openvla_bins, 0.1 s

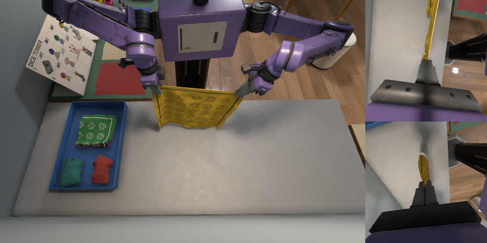R -94 -120 728, 12 42 90, 5 -91 42, 6. L 215 -106 718, -40 37 84, 5 -91 42, 2. Base. Camera 1757, -1 -42 -91

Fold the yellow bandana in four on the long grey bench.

128 128 128 128 128 128 14 128 128 128 128 128 128 1 128 128 128
